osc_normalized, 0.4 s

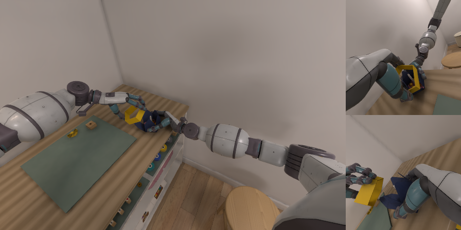R 755 -149 858, 31 93 -19, 94 -33 -6, 102, tips 21 -5 153, 30 122 155, 6 113 155. L 765 -68 954, -7 -46 -88, 15 87 -47, 97, tips 22 -2 153, 34 -121 156, 9 -117 155. Base. Head -24 44. Camera 182 -33 1463, 66 -29 -69, -41 -91 0

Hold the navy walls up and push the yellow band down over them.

[0.000, 0.000, 0.000, 0.000, 0.000, 0.000, -0.67, 0.000, 0.000, 0.000, 0.000, 0.000, 0.000, 0.000, 0.000, 0.000, -0.028, -0.147, -0.076, -0.001, 0.005, -0.007, -0.38, 0.000, 0.000, 0.000, 0.000, 0.000, 0.000, 0.000, 0.000, 0.000, 0.000, 0.000, 0.000, 0.000, 0.000]
